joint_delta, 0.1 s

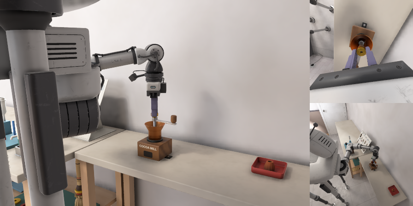R joints -78 96 77 110 -100 -99 14, 661 176 172, 1 0 -100, 74 67 1, 26. Torso joints 601. Base. Camera -24 -544 425, 67 71 -21, 72 -69 -1

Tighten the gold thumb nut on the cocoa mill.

R499507508497495507794474 B500500500
